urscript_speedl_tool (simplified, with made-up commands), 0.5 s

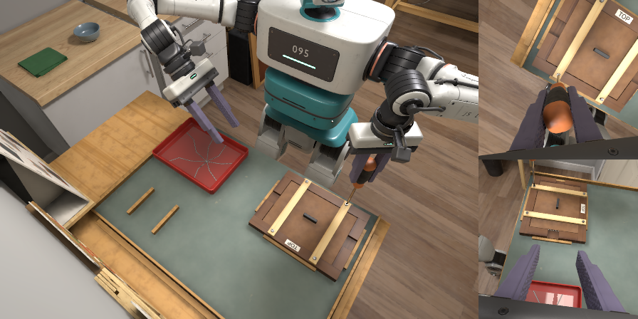R -47 571 508, 54 74 -40, -59 0 -80, 54. L 278 617 398, 1 100 0, -100 1 -3, 29. Base. Camera 798, -2 81 59, 100 2 0

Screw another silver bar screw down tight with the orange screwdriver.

right: speedl(in_tool([0.000, 0.000, 0.000, 0.00, 0.00, 0.00]), a=5)
right: rq_move(146)
left: speedl(in_tool([-0.001, 0.000, 0.000, -0.01, 0.00, 0.22]), a=5)
left: rq_move(255)
set_base([0.000, 0.000, 0.000])
